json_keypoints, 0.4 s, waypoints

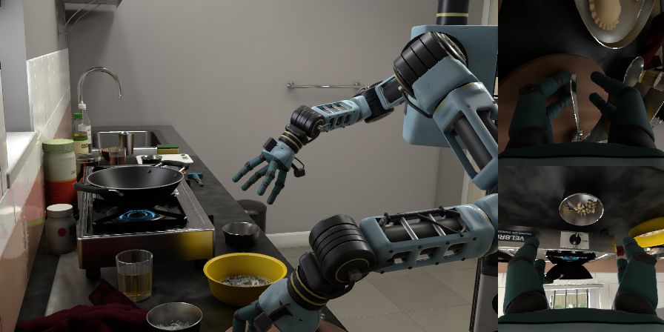R 474 5 141, 45 53 -72, -77 64 0, 112, tips 19 -67 131, 19 66 131, -19 66 131, -19 -66 131. L 254 552 56, 54 -9 -84, 80 -25 54, 26, tips 18 21 131, 19 -21 131, -19 -20 130, -19 21 131. Camera 10 1209 493, 36 -91 -22, -93 -37 2
{"right": {"points": [420.7, -58.8, 227.4, 524.7, -37.6, 140.9, 423.8, 47.0, 140.7], "thumb": [18.9, -66.6, 131.0], "index": [18.6, 66.2, 131.1], "middle": [-18.6, 66.4, 131.4], "ring": [-18.6, -65.9, 131.1]}, "left": {"points": [189.0, 562.8, 156.7, 272.1, 545.8, 68.8, 235.2, 557.3, 43.7], "thumb": [18.5, 20.9, 131.1], "index": [18.6, -21.4, 131.0], "middle": [-18.6, -20.1, 129.7], "ring": [-18.6, 21.1, 130.7]}}

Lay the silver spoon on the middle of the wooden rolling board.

{"right": {"points": [419.8, -58.1, 226.6, 523.7, -36.8, 140.1, 422.8, 47.8, 139.9], "thumb": [18.9, -66.8, 130.8], "index": [18.6, 66.8, 131.1], "middle": [-18.6, 66.3, 131.4], "ring": [-18.6, -66.2, 131.0]}, "left": {"points": [181.7, 564.6, 164.6, 264.8, 547.2, 76.8, 228.2, 558.9, 51.7], "thumb": [18.5, 21.5, 131.6], "index": [18.6, -21.0, 130.5], "middle": [-18.6, -31.3, 132.8], "ring": [-18.6, 21.5, 130.6]}}
